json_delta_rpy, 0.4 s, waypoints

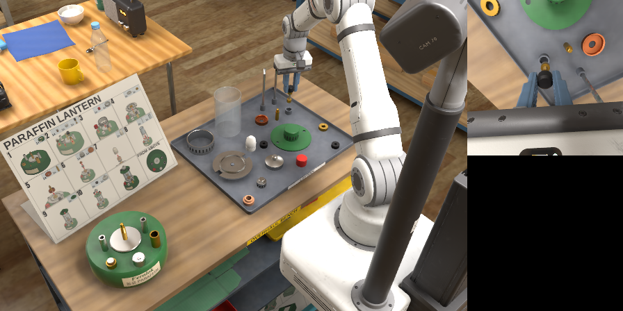R 594 -249 111, -1 0 -100, 42 91 0, 21. Base. Camera -320 721 1074, 56 -45 -69, -63 -78 0

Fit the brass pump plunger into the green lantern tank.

{"arm": {"position": {"x": -22.3, "y": 66.3, "z": 56.8}, "rotation": {"roll": -0.3, "pitch": -0.1, "yaw": 0.0}, "grip": 0.00}, "base": {"forward": 0.6, "left": 0.1, "turn_left": -0.1}}
